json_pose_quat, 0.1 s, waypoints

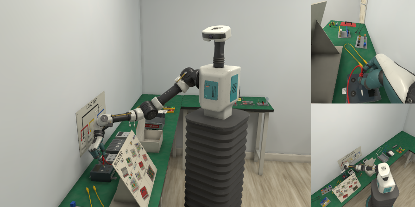R 554 -423 123, -5 46 -89, 99 10 0, 0, tips 15 37 125, 16 58 126, 7 45 63, -10 43 57, -22 42 51. Base. Camera 1516 750 920, -74 -60 -30, -62 78 -1
{"arm": {"position": [0.554, -0.423, 0.123], "rotation": [0.177, -0.650, -0.721, -0.159], "gripper": 0.000, "thumb": [0.015, 0.037, 0.125], "index": [0.016, 0.058, 0.126], "middle": [0.007, 0.045, 0.063], "ring": [-0.010, 0.043, 0.057], "little": [-0.022, 0.042, 0.051]}, "base": [0.000, 0.000, 0.000]}

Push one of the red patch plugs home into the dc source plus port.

{"arm": {"position": [0.552, -0.410, 0.117], "thumb": [0.017, 0.045, 0.121], "index": [0.017, 0.049, 0.123], "middle": [0.007, 0.045, 0.064], "little": [-0.021, 0.042, 0.052]}}
